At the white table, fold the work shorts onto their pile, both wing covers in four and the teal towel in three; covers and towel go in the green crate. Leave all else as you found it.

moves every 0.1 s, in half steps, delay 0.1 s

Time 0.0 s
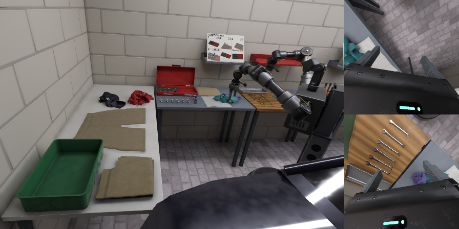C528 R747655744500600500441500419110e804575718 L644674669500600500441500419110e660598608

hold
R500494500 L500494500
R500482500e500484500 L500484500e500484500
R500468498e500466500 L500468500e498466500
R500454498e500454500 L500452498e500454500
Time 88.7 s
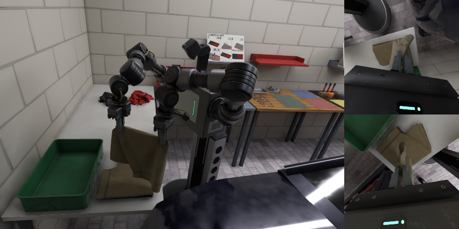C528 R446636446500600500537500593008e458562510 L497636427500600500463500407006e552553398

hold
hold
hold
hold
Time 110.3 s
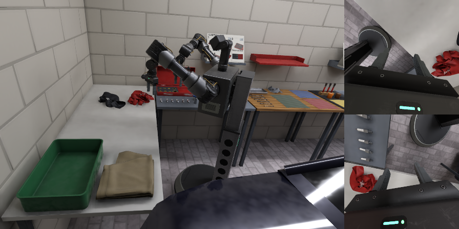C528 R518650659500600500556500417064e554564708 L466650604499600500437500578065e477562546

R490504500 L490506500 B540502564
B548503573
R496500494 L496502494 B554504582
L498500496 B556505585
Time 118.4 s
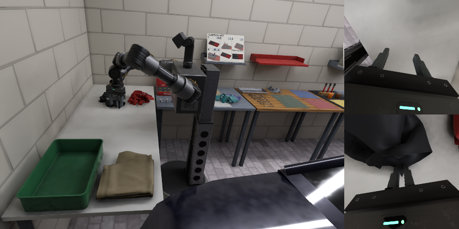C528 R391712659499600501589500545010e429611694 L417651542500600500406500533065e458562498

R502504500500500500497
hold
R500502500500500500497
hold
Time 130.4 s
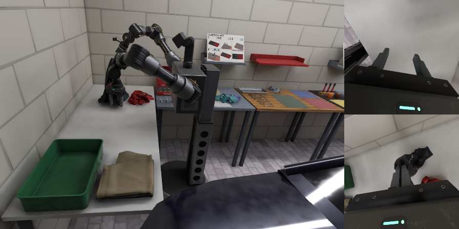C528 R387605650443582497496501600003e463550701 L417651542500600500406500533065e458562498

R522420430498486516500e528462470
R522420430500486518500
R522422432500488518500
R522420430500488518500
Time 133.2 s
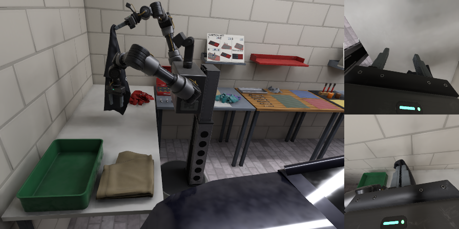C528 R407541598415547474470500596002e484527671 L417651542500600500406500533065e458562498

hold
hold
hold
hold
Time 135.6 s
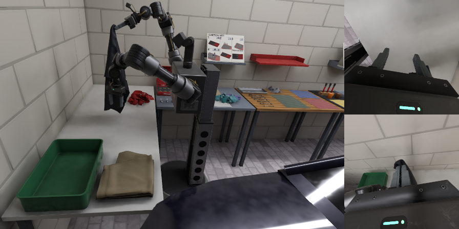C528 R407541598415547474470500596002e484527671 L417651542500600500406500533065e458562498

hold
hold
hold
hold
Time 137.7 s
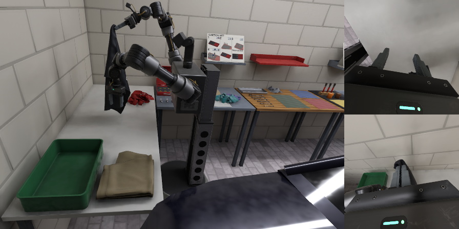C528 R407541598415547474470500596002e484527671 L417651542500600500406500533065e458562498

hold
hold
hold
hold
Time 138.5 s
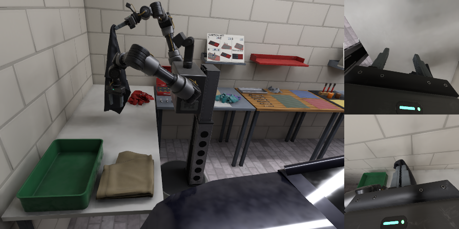C528 R407541598415547474470500596002e484527671 L417651542500600500406500533065e458562498

hold
hold
hold
hold
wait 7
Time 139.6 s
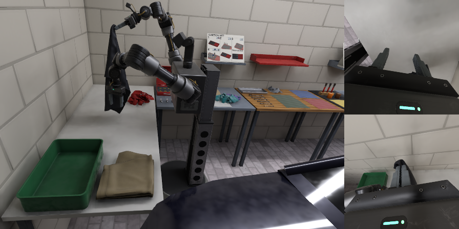C528 R407541598415547474470500596002e484527671 L417651542500600500406500533065e458562498

L502502498504498500500
L504504496508496500500
L504508494514492500500
L506510492520490498500
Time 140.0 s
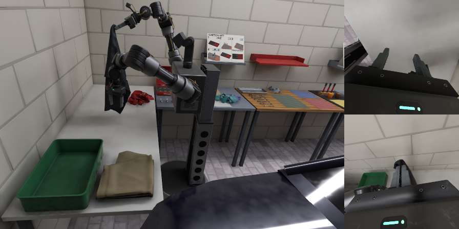C528 R407541598415547474470500596002e484527671 L417651542500600502405499532065e458563495

L506514488524486498500
L506516488528484500500
L508516488530482500500
L508516486532482498500
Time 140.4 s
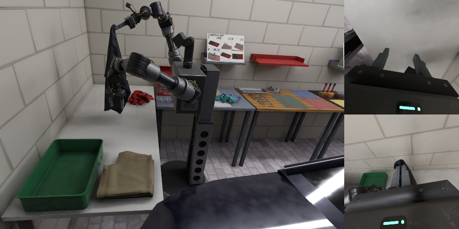C528 R406541598415547474470500596002e484527671 L419654540499598519403495522065e461569482

L508516486534482498500
L508516486534482498500
L508514486532482498500
L508514484532482498500e544552434
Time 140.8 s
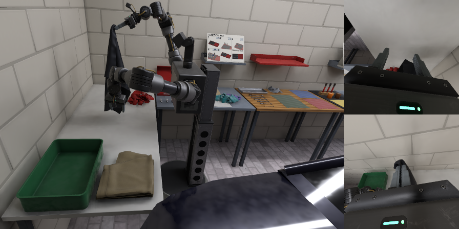C528 R407541598415547474470500596002e484527671 L420657537495591542401492507065e468581465

L508514486532482500500
L508514486532482500500
L506514484532482498500
L506512484534484498500
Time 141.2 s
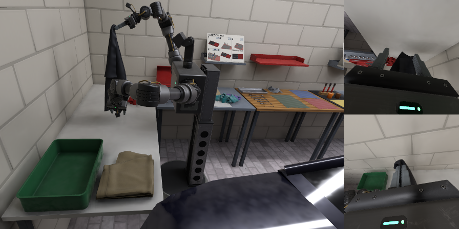C528 R407541598415547474470500596002e484527671 L422660534489579560401492492065e478593452

L506512484532484500500
L506512484530484500500
L504510486526484498500
L504506490522488498500
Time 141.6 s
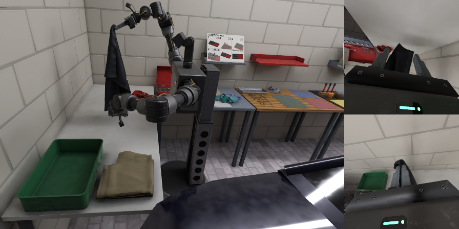C528 R407541597416547474470500596002e484527671 L423663530481563575402496479065e489605443

L504506492516492500500
L502504494512494500500
hold
L500500500502498500500
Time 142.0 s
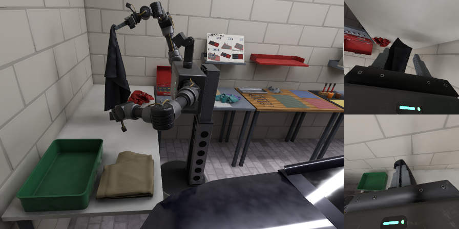C528 R407541598415547474470500596002e484527671 L424664528476554581404500471065e494610440

hold
hold
hold
L502502512500496500500
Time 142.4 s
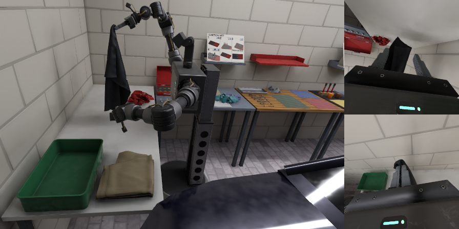C528 R407541598415547474470500596002e484527671 L424664528475553581404500470065e495611439

L504506526500490500500
L506510542498484500500
L506512556498480500500e476500512
L508516572498474498500
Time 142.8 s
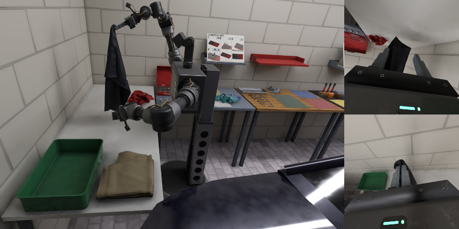C528 R407541597415547474470500596002e484527671 L424666535468554578407500462065e494612440

L508518580498470498500
L510522590498468498500
L512522590498466498500
L512522588498466500500
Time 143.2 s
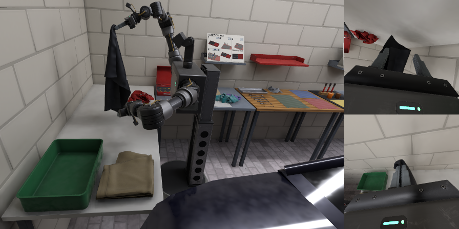C528 R407541597415547474471500596002e484527671 L426670552453555569418501443065e482614446

L512520586498466500500e390508596
L510516572498472500500
L508514560498476500500
L506512544498482500500
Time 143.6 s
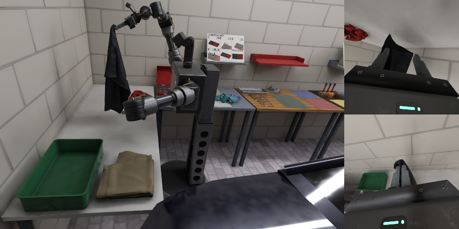C528 R406541598415547474471500596002e484526671 L428674569439557556432501426065e460616464

L504508532498488500500
L504504516
hold
L500500498500498500500
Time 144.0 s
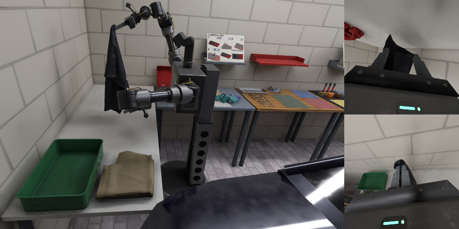C528 R406541598415547474470500596002e484526671 L429676575435557551438500421065e449611480

hold
L500500500
hold
hold
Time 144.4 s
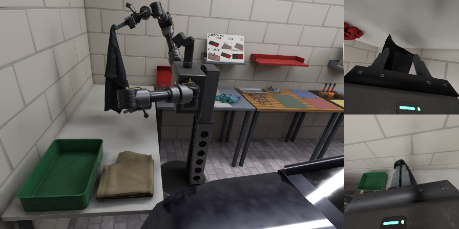C528 R407541598415547474470500596002e484526671 L429676575435557550439500421065e448610481

hold
hold
hold
hold
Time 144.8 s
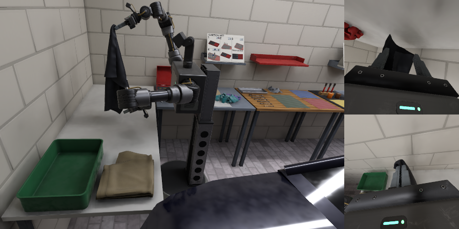C528 R407541597415547474470500596002e484526671 L429676575435557550439500421065e448610481

hold
hold
hold
hold
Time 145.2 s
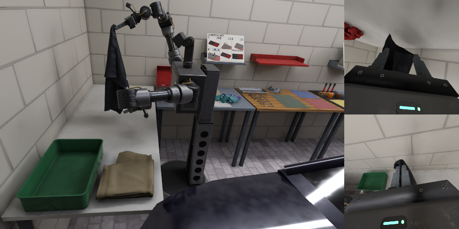C528 R407541598415547474470500596002e484526671 L429676575435557550439500421065e448610481

hold
hold
hold
hold
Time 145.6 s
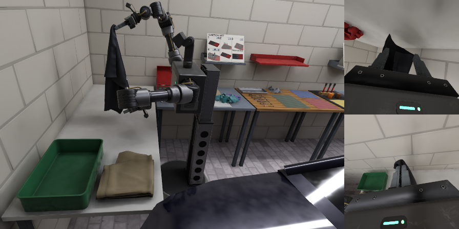C528 R407541598415547474470500596002e484526671 L428676575435557550439500421065e448610481

hold
hold
hold
hold
hold
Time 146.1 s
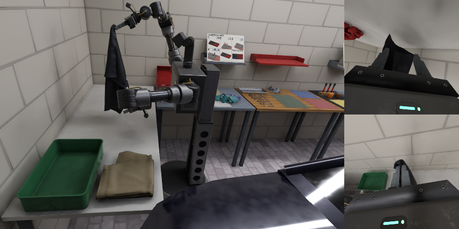C528 R407541598415547474470500596002e484526671 L429676575435557550439500421065e448610481

L500498502
L494494514502500504500
L482484536508496512500e490532520
L470474558514488520500e482560538
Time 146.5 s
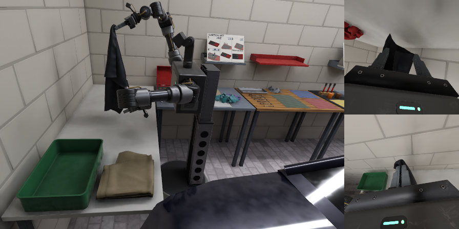C528 R407541598415547474470500596002e484526671 L428675576434556551439500421065e448611482

L460470564516478524500e480586552
L458470556514466522500e484606560
L464482538510458514500e494618564
L476498516504456502500e502610564
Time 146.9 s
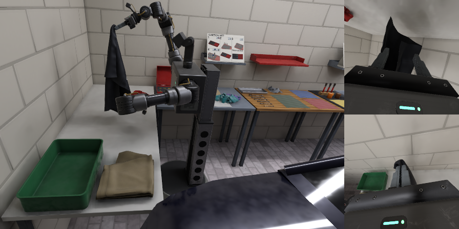C528 R406541598415547474471500596002e484527671 L420670588420540544451499413065e444626492

L488510502500460494500e504580562
L498518496496468490500e504556550
L500512496496480492500
L500506498
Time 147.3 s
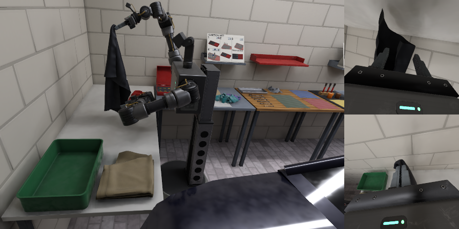C528 R407541598415547474470500596002e484527671 L417672589412543520478500403065e445647503

hold
hold
hold
hold
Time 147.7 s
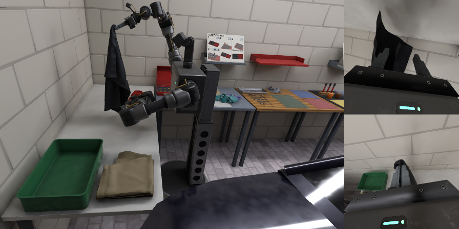C528 R407541597415547474470500596002e484527671 L417673589412544517481500402065e445648505

hold
hold
hold
hold
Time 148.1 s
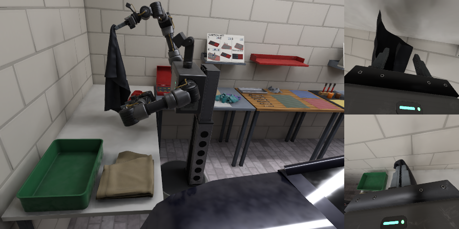C528 R407541598415547474470500596002e484527671 L417673589412544517481500402065e445648505

L500500500500500500493
L496502502
L490506504
L482510506
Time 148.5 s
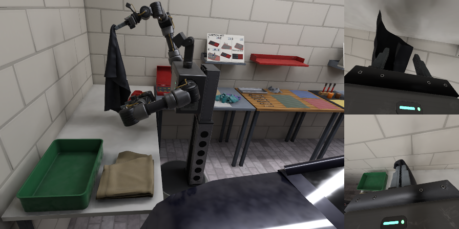C528 R407541598415547474470500596002e484527671 L416673589412544517481500402065e445648505

L476512506502500500493
L476512506
L476512508500500500495
L476514508
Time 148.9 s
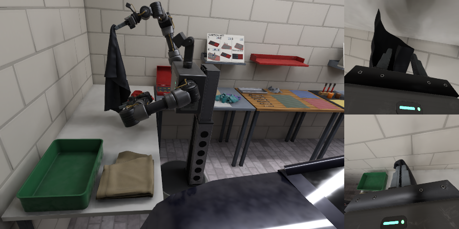C528 R407541598415547474470500596002e484527671 L412675590412544517481500402051e446649505

L478514508
L482510506
L486506504
L492502502
